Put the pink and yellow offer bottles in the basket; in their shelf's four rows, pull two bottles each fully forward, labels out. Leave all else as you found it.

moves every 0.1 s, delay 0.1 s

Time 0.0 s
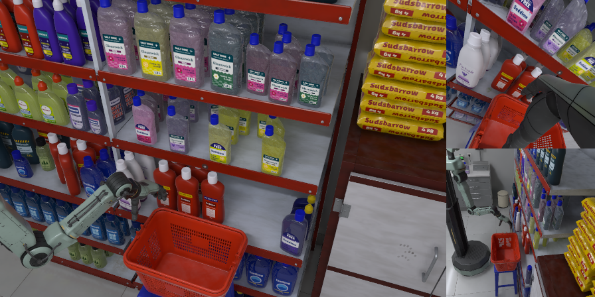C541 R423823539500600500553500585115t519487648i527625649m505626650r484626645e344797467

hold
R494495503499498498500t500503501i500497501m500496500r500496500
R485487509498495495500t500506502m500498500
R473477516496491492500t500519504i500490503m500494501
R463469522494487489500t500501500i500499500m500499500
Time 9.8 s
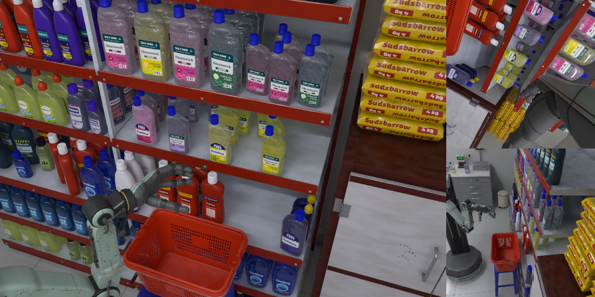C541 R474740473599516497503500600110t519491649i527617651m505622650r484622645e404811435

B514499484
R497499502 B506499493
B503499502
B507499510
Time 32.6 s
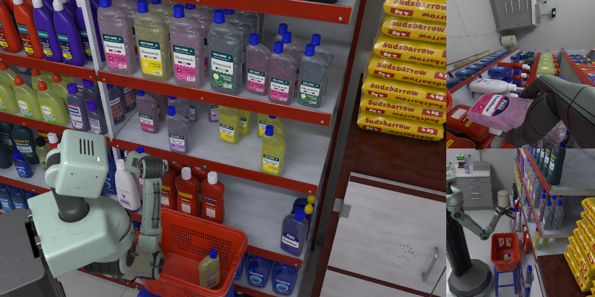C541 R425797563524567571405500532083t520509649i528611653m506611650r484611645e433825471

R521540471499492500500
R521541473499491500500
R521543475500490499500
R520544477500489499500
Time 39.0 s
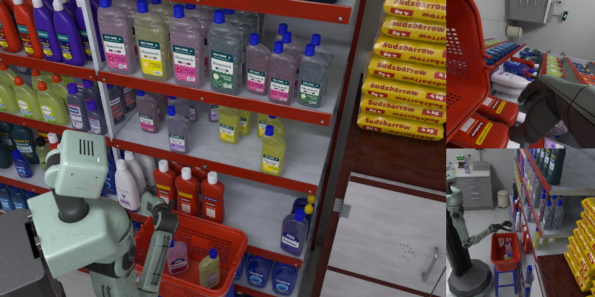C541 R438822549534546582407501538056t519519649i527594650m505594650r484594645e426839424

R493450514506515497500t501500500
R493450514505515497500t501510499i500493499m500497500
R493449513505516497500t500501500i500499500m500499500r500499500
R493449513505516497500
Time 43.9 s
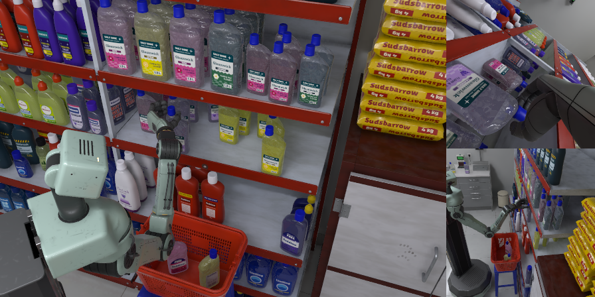C541 R448751597542503591409500542040t520526648i527585650m505586650r484586645e441814484

Rt500509500i500491500m500491500r500491500
Rt500511500i500499500m500496500r500495500
Rt500503500i500502500m500495500r500495500
Rt500507498i500494498m500498499r500496500
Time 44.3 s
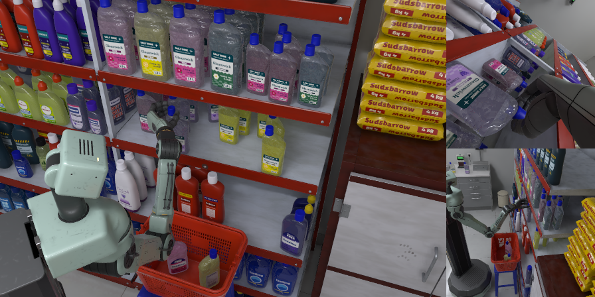C541 R448751597542504591409500542028t520533649i527581650m505580650r484578645e440814484

Rt502519494i499484496m500493497
Rt503533487i499478493m500489495
R500498500t503534487m501489496
R500494500i500479494m501488496r500499500
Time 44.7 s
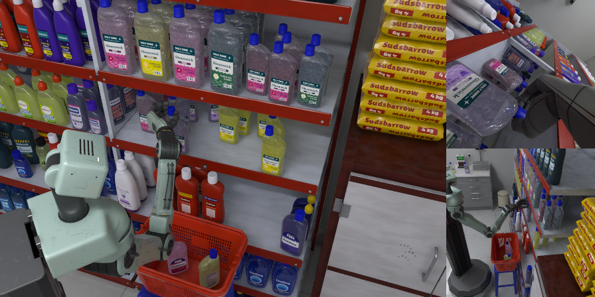C541 R448751597542504591409500542025t520535648i527579649m505579649r484575645e440814484

R500490499i500478493
R500488499
R500488499
hold
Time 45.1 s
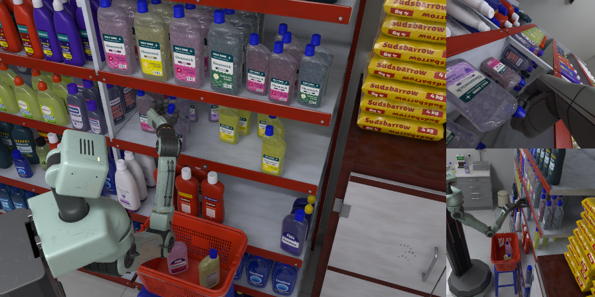C541 R448748597542504591409500542025t523535648i528580650m506578649r484574645e441813486

hold
hold
hold
hold
Rt499533487
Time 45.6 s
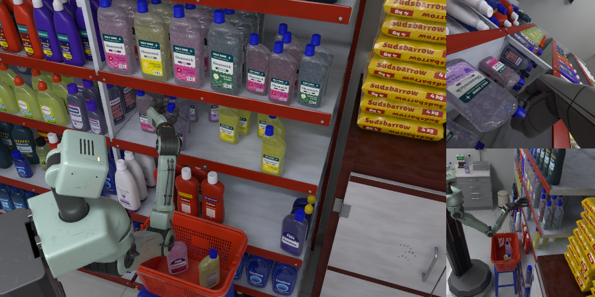C541 R448747597542504591409500542025t523535648i528580650m506578650r484574645e441812487

R499498498
hold
hold
R500498499
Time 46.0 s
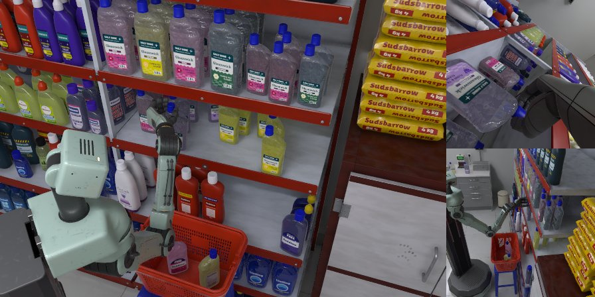C541 R448747597542504591409500542025t522535648i528580650m506578650r484574645e441812487

hold
R501498506500501499500
R502498514t498533487
R503499520500502500500
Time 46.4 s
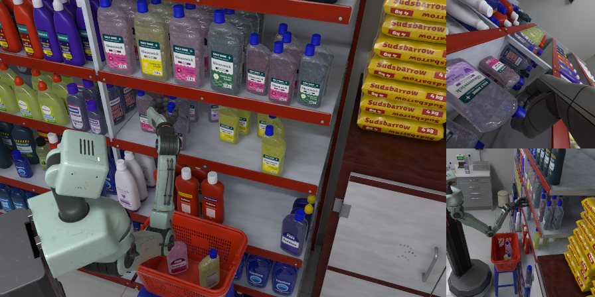C541 R448747598542504591409500542025t522535648i528580650m506578650r484574645e441811487

R505499523500503500500
R504500518
R502501511
R499504505
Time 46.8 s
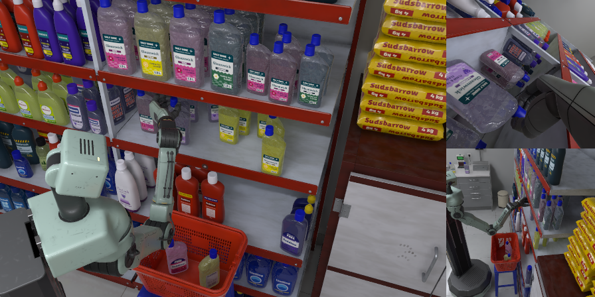C541 R450747607545504589411500545025t522535648i528580650m506578650r484574645e441808491

R497508502501501500500t498528490i499481494m500490496
R495509501t499512497i499492498m500496499
R493505502t500499500i500501500m501500500
R495503501m500501500r500501500
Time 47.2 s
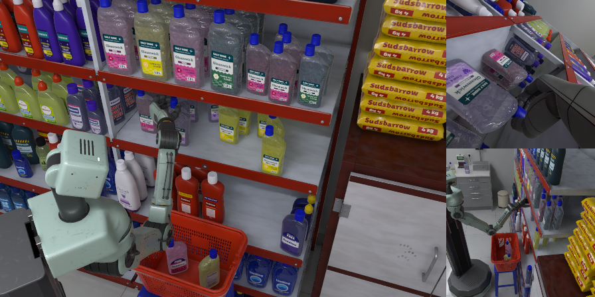C541 R449751609546503589411500546025t521535648i528580650m505579650r484574645e439809490

Rt501500500i500501500r500502500
Rt501500500i500501500m500500499
Rt501498500i500502500m500501500r500503500
Rt500493500i500506500m500505500r500507500
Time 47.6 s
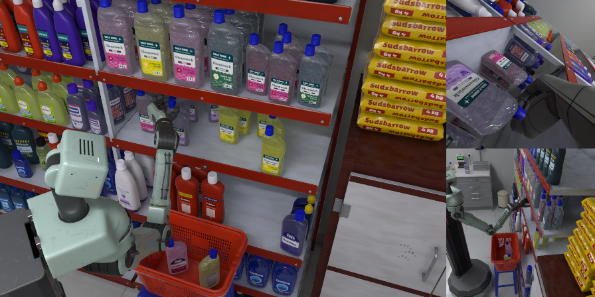C541 R448751610546503589411500546030t521533648i528583650m506581650r484576645e438809490

Rt499490500i500510500m500510500r500513500
Rt498490500i499509500m500513499r500514500
Ri499505500m500507500r500510500
Ri499500500m500502500
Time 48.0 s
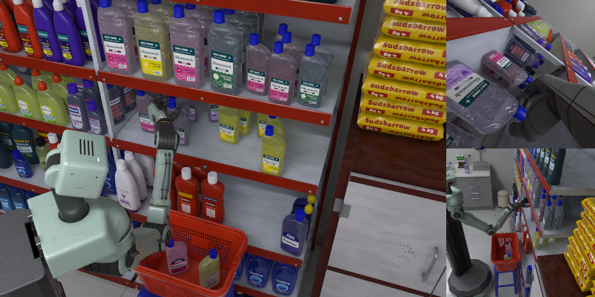C541 R448751610546503589411500546051t520523648i528592650m506593650r484589646e438809490

Rm500498500
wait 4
R500500500
R500500501
hold
hold
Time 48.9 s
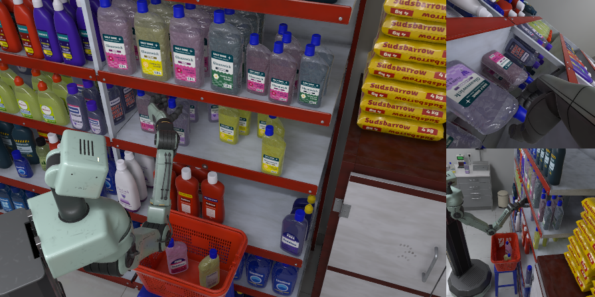C541 R448752610546503589411500546052t520521648i527592650m506592650r484592646e438809490

R497501491
R495501482
R495500477
R498499476501500499500
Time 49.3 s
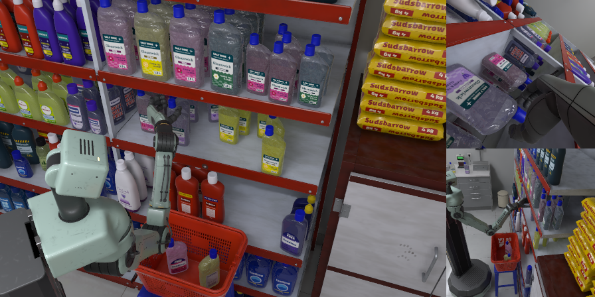C541 R447752606546503589411500546052t520521648i527592650m506592650r484592646e438811488

R505499478502499499500
R514498480502498499500
R528495480501497500500
R538493482500496500500
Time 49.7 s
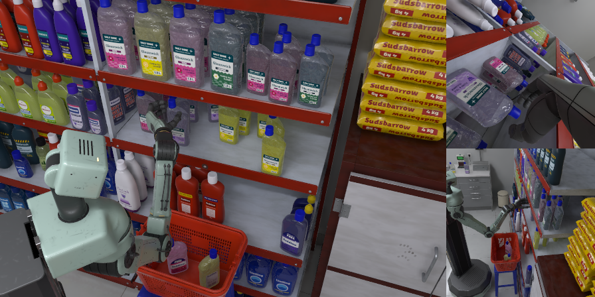C541 R449751596544500590410500544052t520521648i527592650m506592650r484592646e439816483

R539493490499497500500
R536494502498499501500
R531496519498500501500
R528498532498501501500
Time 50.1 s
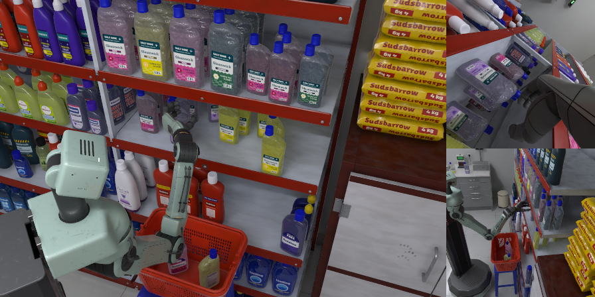C541 R465748592540502591409500540052t520521648i527592650m506592650r484592646e451813482

R523500538498501501500
R518501539
R514502539
R512502539
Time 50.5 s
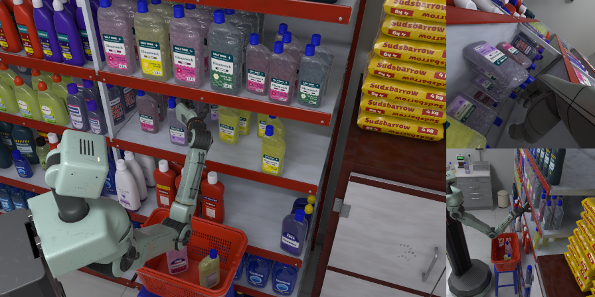C541 R475748608541505591409500541052t520521648i527592650m506592650r484592646e456804490

R511503539
R511503538
R509502532
R505501524
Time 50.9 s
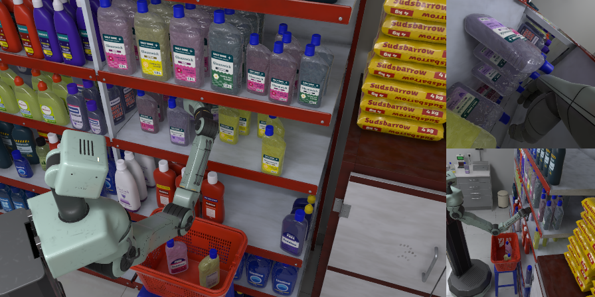C541 R481749625541505591409500541052t520521648i527592650m506592650r484592646e459793497

R502501512
hold
hold
R499500500
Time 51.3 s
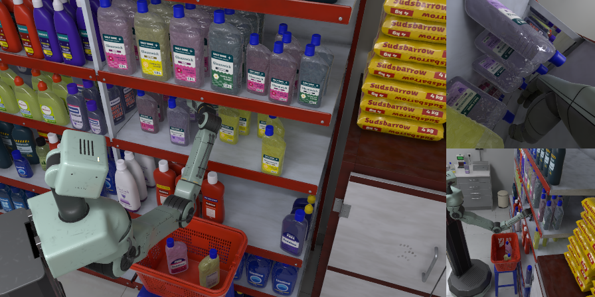C541 R483750631541504591409500541052t520521648i527592650m506592650r484592646e459789500

hold
hold
R502501512
R504503523
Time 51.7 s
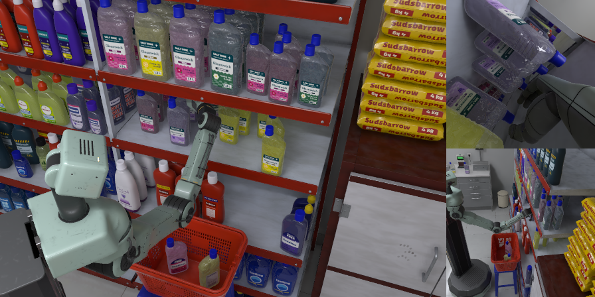C541 R483750632541504591409500541052t520521648i527592650m506592650r484592646e459789500

R506503530501501499500
R507503532t500501500i500498500m500498500r500498500
R507501528t500505500i500494500m500495500r500495500
R507500521r500495500
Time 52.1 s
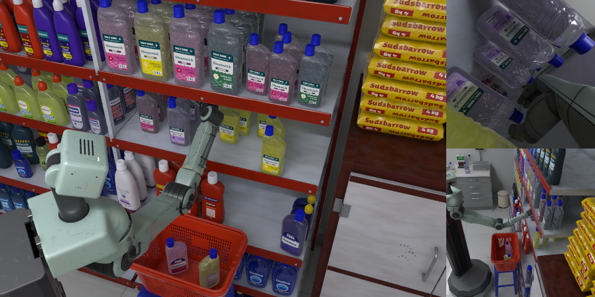C541 R486751645542503591409500542050t520521648i527591650m506591650r484591646e460778506

R504499511m500496500r500496500
Rt500503500i500497500m500499500
Rt500511498i500493498m500497499
Rt499501500i500498500m500498500r500498500
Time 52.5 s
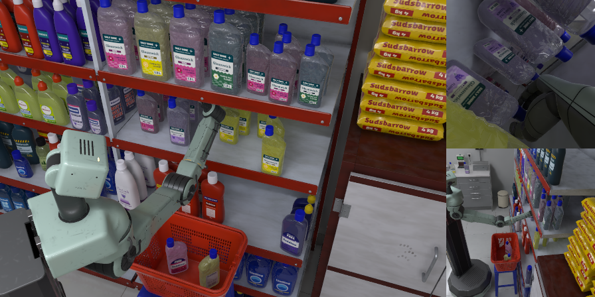C541 R487751650542503591409500542040t520526648i527585650m506587650r484586645e461770509

R501500500t499502500i500497500m499494500r500495500
Rt500502501i500498501m499492501r500492500
Rt500508500i500495500m500490500r500495500
Rt500505500i501500500m500495500r500495500
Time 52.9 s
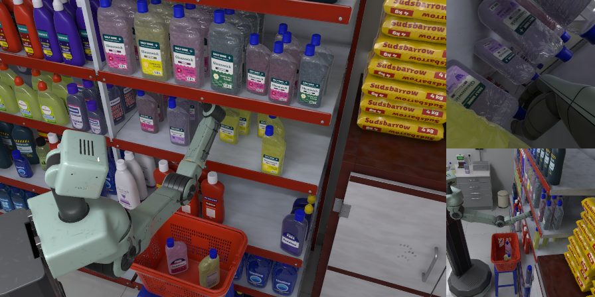C541 R487751650542503591409500542030t520531648i527581650m505580650r484580646e461770509

Rt500504499i500496499m500498499r500494500
Rt501518495i500489497m500494497
Rt503531489i499481494m501490496
R500499500t504535487i499479493m501489496
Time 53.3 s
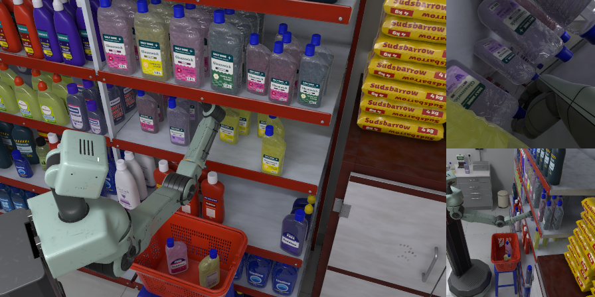C541 R487751650542503591409500542026t520534648i527579650m505578650r484574646e461770509

R500494500t504535487i499478493m501487496
R500489499m500487495r500499500
R500489499
hold
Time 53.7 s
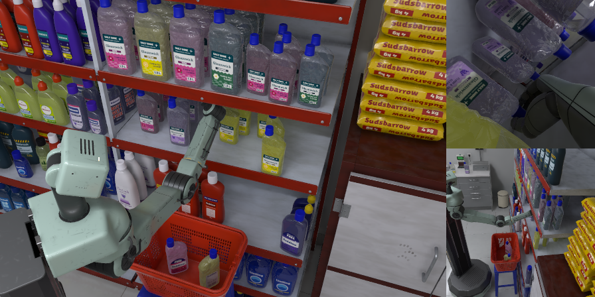C541 R487749650542504591409500542024t523535648i527580650m505577650r484573645e461769509

R499496498t499533487
hold
Rt499532488m501490496
R500498499
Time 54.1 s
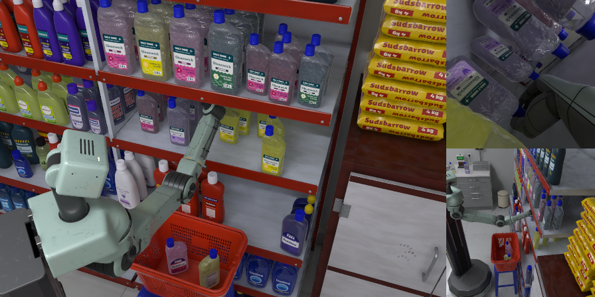C541 R487749650542504591409500542024t523535648i526580650m504577650r484573645e461768509

Rt498531488i500478493
Ri500479493
R499498493500501500500t498530489
R497498484500502500500
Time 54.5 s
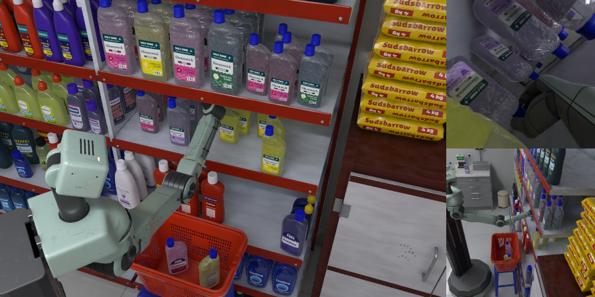C541 R487749650542504591409500542024t522535648i527580650m505577650r484573645e461768509

R494498477501503500500
R494497474501503500500t498529489
R492498473
R491498472
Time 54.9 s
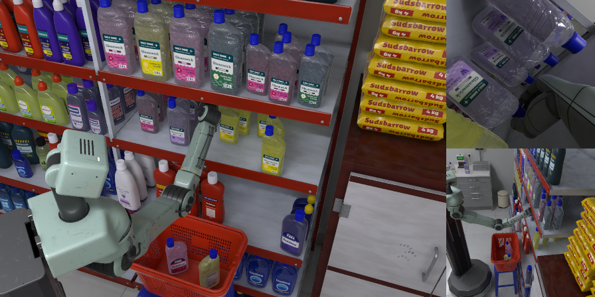C541 R485748640545504589411500545024t522535648i527579650m505577650r484573645e459780505

R489498471
R487498470t498531489
R485498471500501499500
R485498473
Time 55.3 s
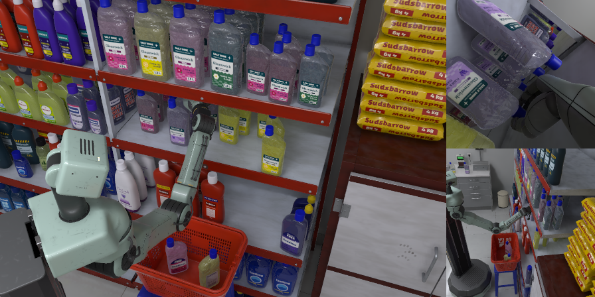C541 R480749627546504589411500546025t521535648i527579650m505577650r484573645e456792499

R487498474501503500500
R489498474501505500500
R492498473500507500500
R496498472500508500500
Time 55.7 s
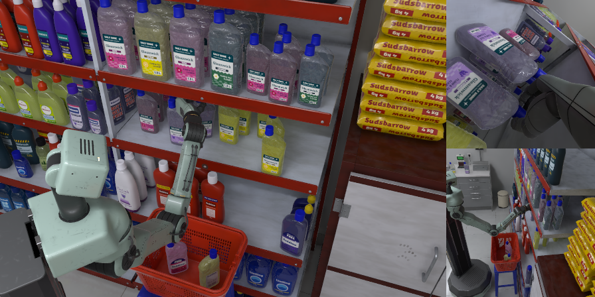C541 R475749615551503586414500551025t521535648i527579650m505577650r484573645e452801494

R499498470500510500500t497530489i500480494
R501498468500513499500
R497498469500514499500
R490499472500513500500
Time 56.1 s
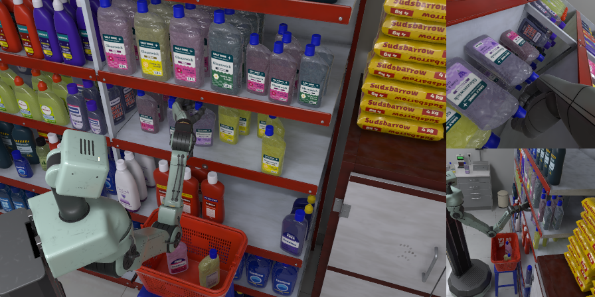C541 R475748601564504576424500564025t520534648i527579650m505578650r484573645e447809489

R483499478500511500500
R479498486500510499500
R477498493500508499500
R476499498501506499500
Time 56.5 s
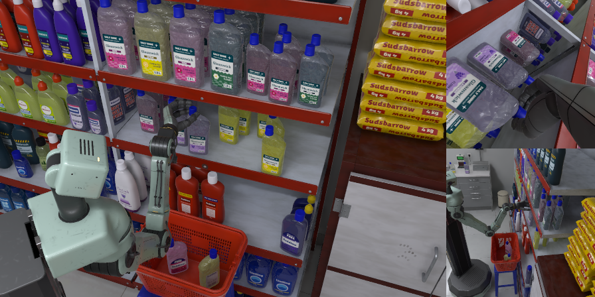C541 R468748592576504565435500576025t519535648i528579650m505578650r484572645e438813486

R476499501500505500500
R478499503500505500500
R479498504500504499500
R480499505500503499500
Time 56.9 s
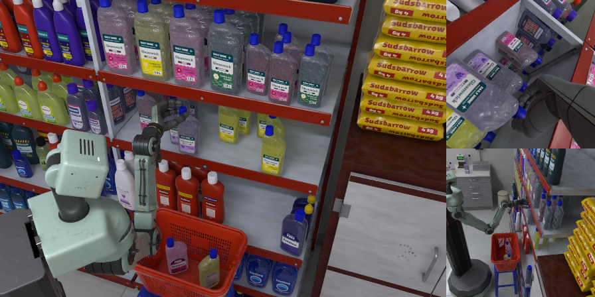C541 R458749593581504559441500581025t519535648i528579650m505578650r484572645e429813487

R481498506500502500500
R481498506500502500500
R483498505
R485499505500501499500
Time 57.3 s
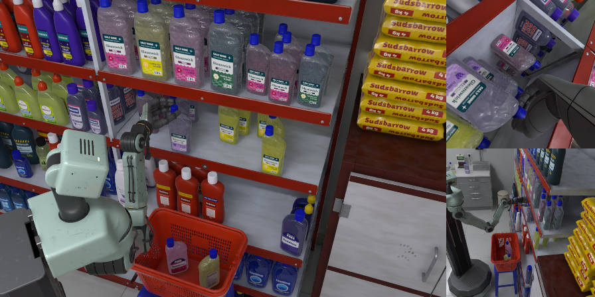C541 R450748596583504556444500583025t519535648i528579650m505578650r484572645e422812489

R488501504
R491505502t499528490i499482494m501489496
R493507502t499514496i500491498m500495498
R492507503t500499500i501500500m499500500
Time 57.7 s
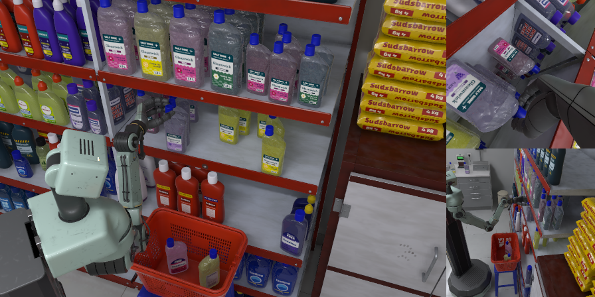C541 R445750598583503555445500583025t519534648i527579650m505578650r484572645e419811489

R494504502500500500500i500501500m500501500r500501500
Rm500501500
Rt500501500i500501500r500502500
Rt500500499i500502500m500502500r500503500
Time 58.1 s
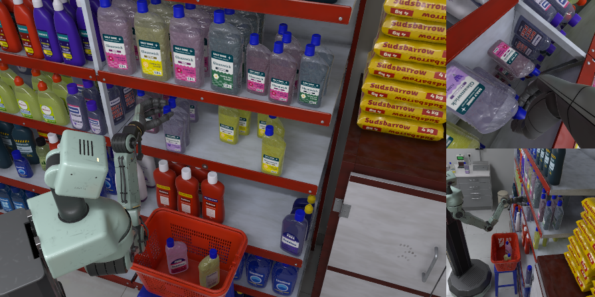C541 R443751598583503555445500583029t519532649i527580650m505580650r484573645e418812488

Rt500496500i500506500m500505500r500506500
Rt501491500i500508500m500508500r500512500
Rt501488500i500510500m500510500r500513500
R500500500t500491500r500513500
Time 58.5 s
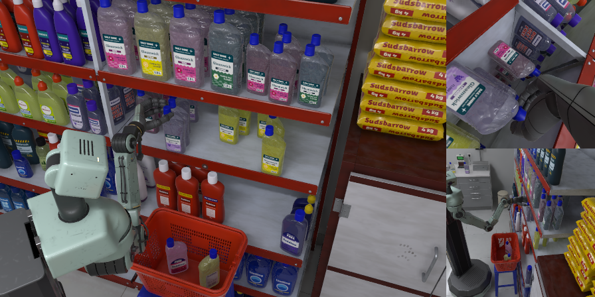C541 R443752598583503555445500583041t519526648i528587650m505586650r484582646e418812488

Rt500496500i500503500
hold
Rt500501500r500501500
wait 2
R499499499
R495498493500497500500
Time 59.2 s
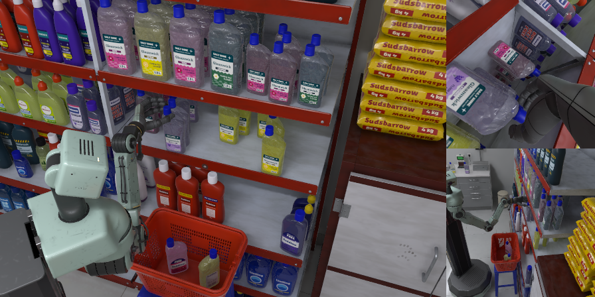C541 R443752598583503555445500583052t519520648i528592650m505591650r484592646e418812488

R491497487500495500500
R491496480500494500500
R494496476500493500500
R503497473500493500500
